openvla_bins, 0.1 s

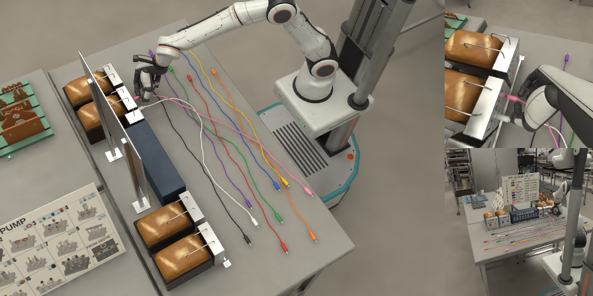R -326 -194 1888, -24 88 41, -44 -48 76, 8, tips 25 46 155, 26 87 156, 9 63 100, -14 56 88, -30 56 81. Base. Camera 1583, 4 -51 -86

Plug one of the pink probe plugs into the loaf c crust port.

128 128 128 128 128 128 11 128 130 128 128 128 128 128 128 130 128 128 129 128 128 130 128 128 128
